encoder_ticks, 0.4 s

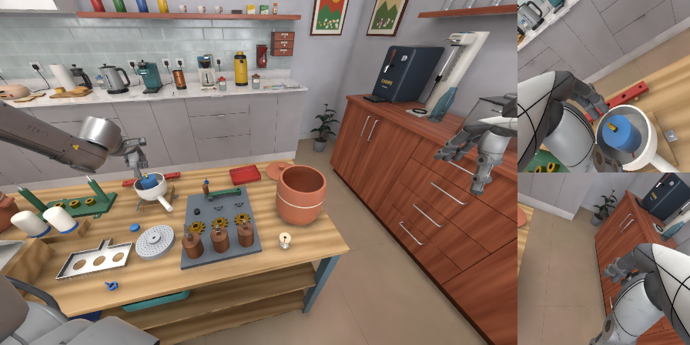R joints 66 76 -28 109 -103 94 -136, 568 -291 372, 0 0 -100, 100 0 0, 104, tips 9 -10 133, 25 112 135, 7 113 135, -11 113 131. L joints -28 137 -19 115 46 -21 116, 515 620 191, -1 -1 -100, -76 -65 1, 66, tips 12 -10 134, 25 -92 135, 7 -92 135, -11 -43 72. Torso joints 679. Base. Head 18 38. Camera 137 27 610, 75 24 -62, 31 -95 0
2796,2915,1727,3291,871,3116,495,104,9,-10,133,25,112,135,7,113,135,-11,113,131,1732,3605,1829,3353,2573,1812,3363,66,12,-10,134,25,-92,135,7,-92,135,-11,-43,72,679,0,0,2048,2252,2481

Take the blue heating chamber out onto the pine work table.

2795,2916,1727,3291,872,3116,496,104,9,-10,133,25,112,135,7,113,135,-11,113,131,1583,3556,1978,3272,2591,1790,3317,66,12,-10,134,25,-92,135,7,-92,135,-11,-43,71,680,0,0,2048,2252,2481
